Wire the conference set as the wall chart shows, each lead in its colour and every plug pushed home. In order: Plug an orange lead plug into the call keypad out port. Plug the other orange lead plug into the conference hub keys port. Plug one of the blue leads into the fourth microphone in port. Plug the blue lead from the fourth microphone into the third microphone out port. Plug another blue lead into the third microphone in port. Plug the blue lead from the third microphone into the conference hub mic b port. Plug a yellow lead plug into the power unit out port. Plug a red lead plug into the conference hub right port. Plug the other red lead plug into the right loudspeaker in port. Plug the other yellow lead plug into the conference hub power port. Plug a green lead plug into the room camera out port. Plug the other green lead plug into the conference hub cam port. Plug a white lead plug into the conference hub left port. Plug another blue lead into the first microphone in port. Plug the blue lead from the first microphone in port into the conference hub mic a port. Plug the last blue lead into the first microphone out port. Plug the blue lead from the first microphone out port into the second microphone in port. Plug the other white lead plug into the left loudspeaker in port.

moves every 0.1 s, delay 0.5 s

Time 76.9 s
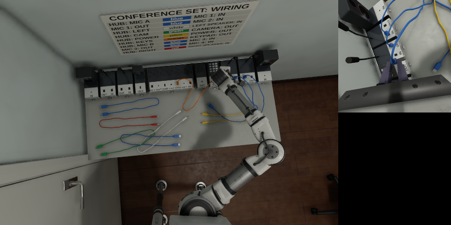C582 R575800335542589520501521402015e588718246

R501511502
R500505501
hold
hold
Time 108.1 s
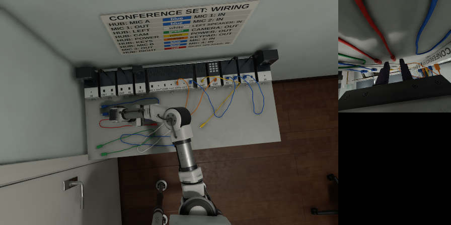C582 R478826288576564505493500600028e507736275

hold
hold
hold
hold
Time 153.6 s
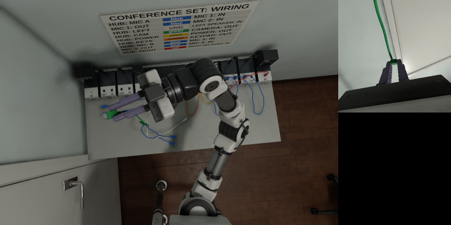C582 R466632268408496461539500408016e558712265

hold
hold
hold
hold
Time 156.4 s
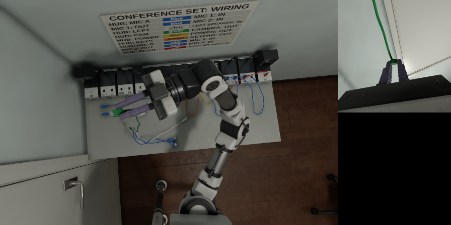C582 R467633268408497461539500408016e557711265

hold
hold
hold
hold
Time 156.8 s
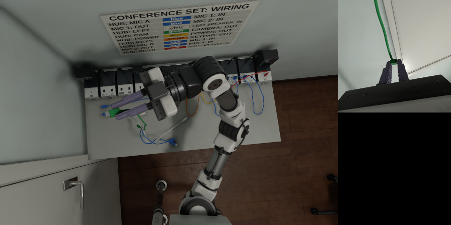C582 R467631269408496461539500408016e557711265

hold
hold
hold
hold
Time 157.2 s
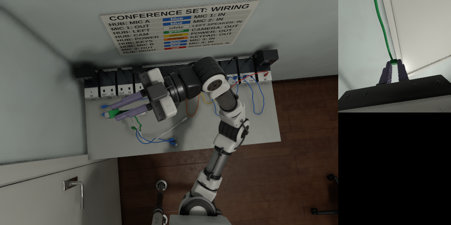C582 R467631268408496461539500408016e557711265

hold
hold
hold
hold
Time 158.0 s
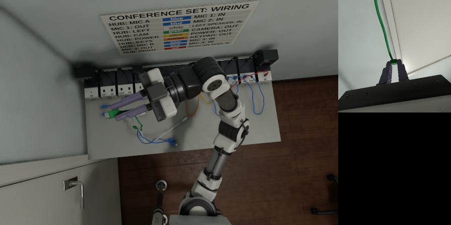C582 R467631268408496461539500408016e557711265

R505491497
R511480493
R517469488e496479493
R521463486e492476492
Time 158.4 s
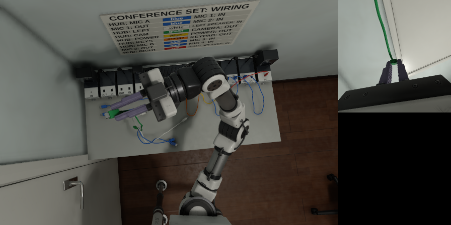C582 R467631268408496461539500408016e557711265

R519467488e493477491
R514476491e493483494
R507487495
hold
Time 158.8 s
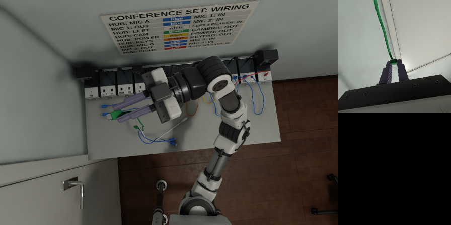C582 R471623266408496461539500408016e557706263

hold
R500500500
hold
hold
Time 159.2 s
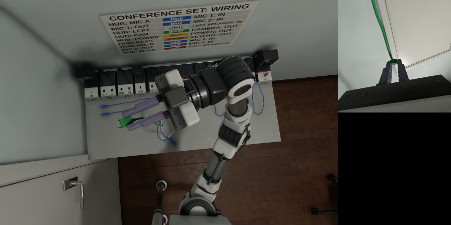C582 R477613262408496461539500408016e554699261

hold
hold
hold
hold
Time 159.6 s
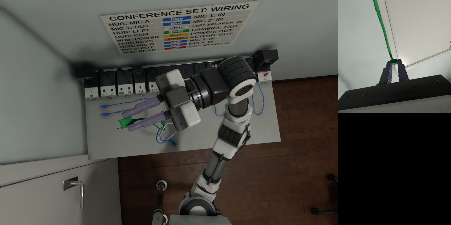C582 R478612262408496461539500408016e554698261

hold
hold
hold
hold
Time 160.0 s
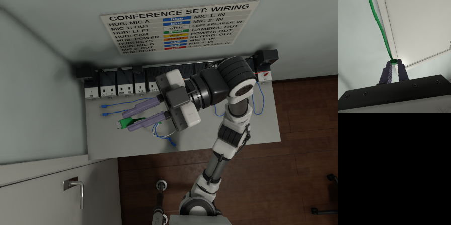C582 R477612262408496461539500408016e554698261

hold
hold
hold
hold
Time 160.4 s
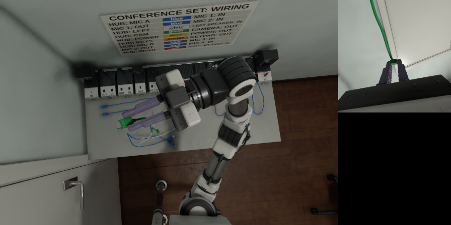C582 R477612262408496461539500408016e554698261

hold
hold
hold
hold
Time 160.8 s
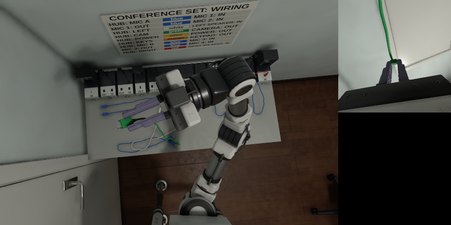C582 R477612262408496461539500408016e554698261

hold
hold
hold
hold
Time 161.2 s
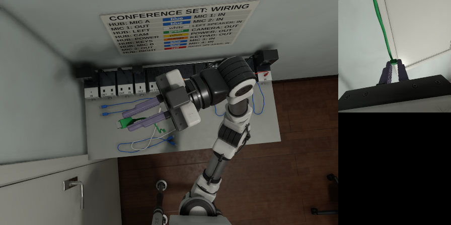C582 R477612262408496461539500408016e554698261

hold
hold
hold
hold
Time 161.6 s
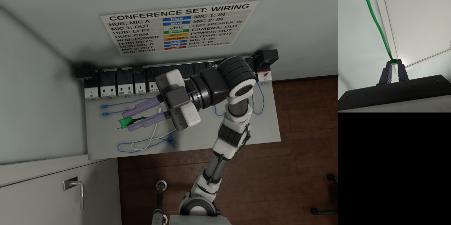C582 R477612262408496461539500408016e554698261

hold
hold
hold
hold
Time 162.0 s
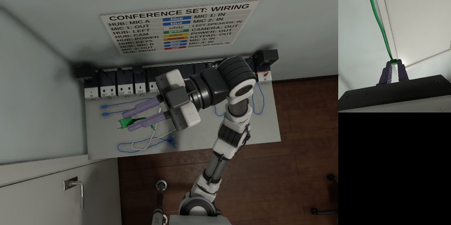C582 R477612262408496461539500408016e554698261

hold
hold
hold
hold
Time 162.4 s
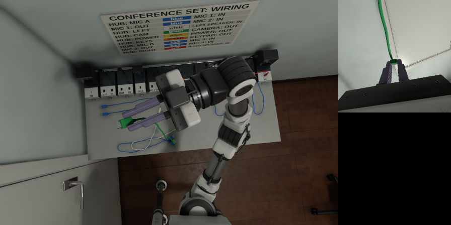C582 R477612262408496461539500408016e554698261

hold
hold
hold
hold
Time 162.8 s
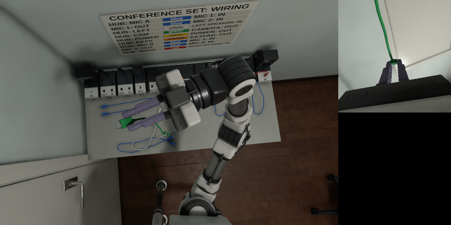C582 R477612262408496461539500408016e554698261

hold
hold
hold
hold
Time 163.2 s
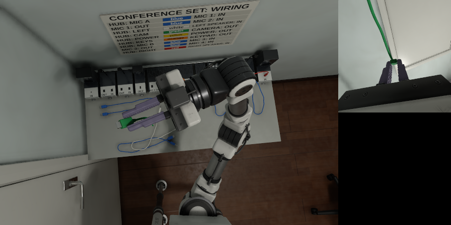C582 R477612262408496461539500408016e554698261

hold
hold
hold
hold
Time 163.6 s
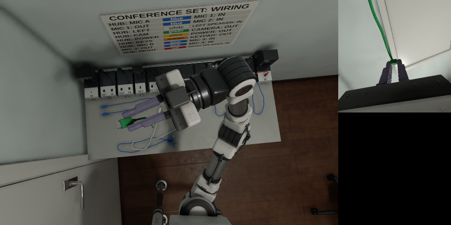C582 R477612262408496461539500408016e554698261

hold
hold
hold
hold
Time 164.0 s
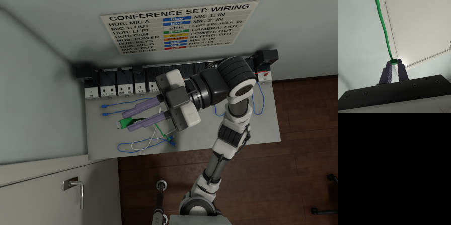C582 R477612262408496461539500408016e554698261

hold
hold
hold
R495502500
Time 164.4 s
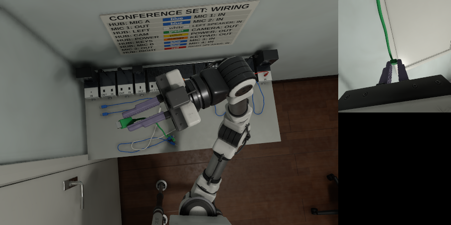C582 R477612262408496461539500408016e554698261

R489506501
R480512503
R471517504
R465521504
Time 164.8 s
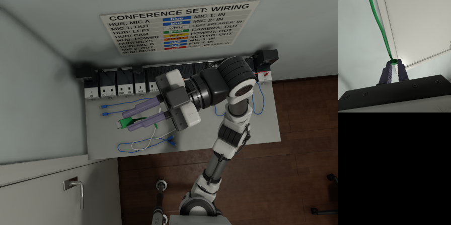C582 R477612262408496461539500408016e554698261

R461523504
R461523505
R461523504
R460523504500500499500e486509507
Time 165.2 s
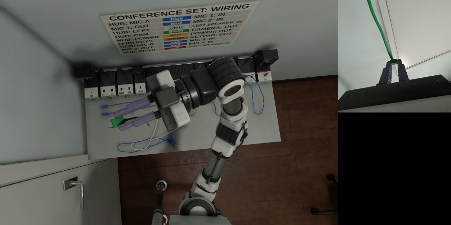C582 R471616262408496461539500408016e552700262

R460524504501499497500
R461525504501499494500
R461525504501498490500
R461525503502498487500
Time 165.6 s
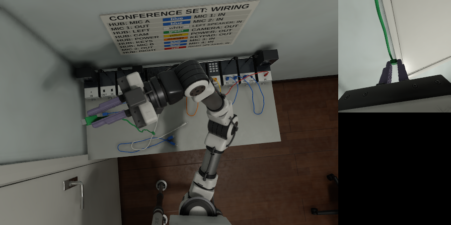C582 R454626264408496461539500408016e547707267

R461526503503498485500
R462527503503497484500
R464528504502497484500
R470531504503498483500
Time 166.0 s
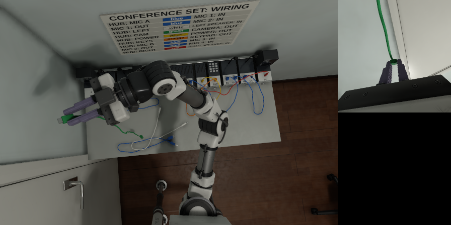C582 R437637266409503459540498409016e539710270

R477534505503499483500e470492494
R489540506503499483500e481499498
R498547507504499482500e493503500
R504549508504499482500e500504501
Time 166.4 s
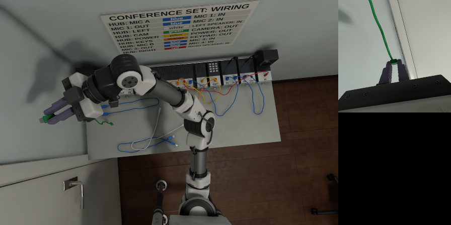C582 R420649267414525455544491411016e526703269

R507550507504498482500e500505502
R508550509504499482500e500505503
R510550512504499482500e500505502
R515549519505499481500
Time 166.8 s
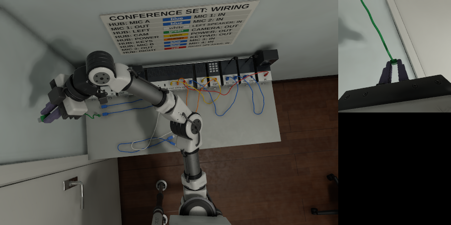C582 R412668270426550455542483411016e514701267

R520549526506500479500e498498499
R524549532507500478500e497496498
R527550536507500477500e495499498
R528551536508501477500
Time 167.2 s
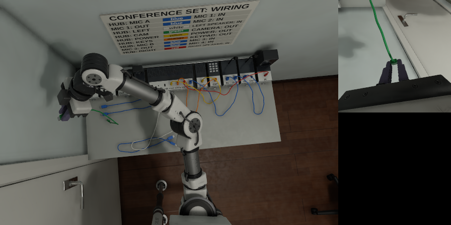C582 R415690274443570457539477411016e514703268

R527552534508501477500
R525553532509501478500
R524554531510501478500
R523555530510501478500e492510503
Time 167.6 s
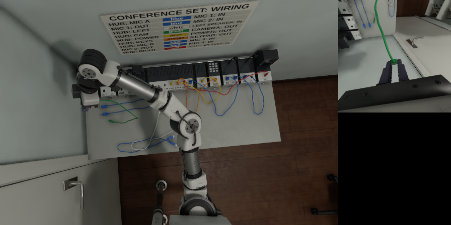C582 R424709285466586463532474409016e513703268

R522555529510501478500e491511502
R521556527511501479500e490515504
R519557526511501479500e488514501
R518557525512501479500e485516501
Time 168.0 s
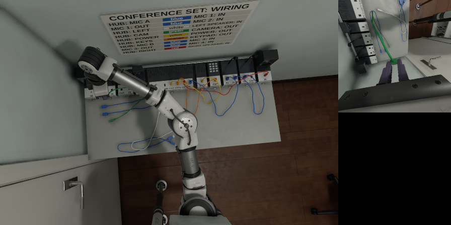C582 R436732299497597474522476406016e511706269

R516556523513501480500e481515500
R514558521512500481500e479520499
R513558520511500483500e478526499
R510559517509500488500e481532501
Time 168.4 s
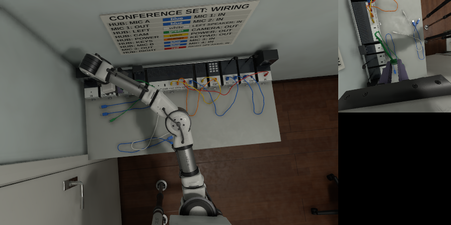C582 R446756311528595488514484402016e507712271

R506558515506500492500e483536499
R504553512503500496500e486534498
R502545509
R500534506
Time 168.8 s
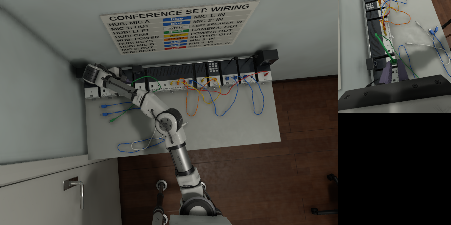C582 R454781321556583503510497401016e499720271

R499525503
R500515501
R500507501
R499503500
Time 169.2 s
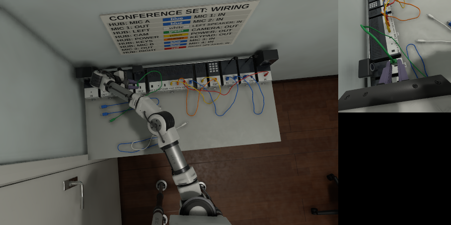C582 R457805327565576509510503401016e491734270

hold
hold
hold
hold
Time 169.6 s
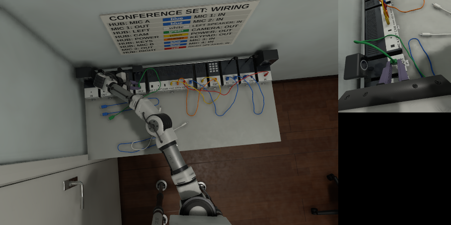C582 R457814328565576509511503401016e488742270

hold
hold
R501501500501499500500
R502503500
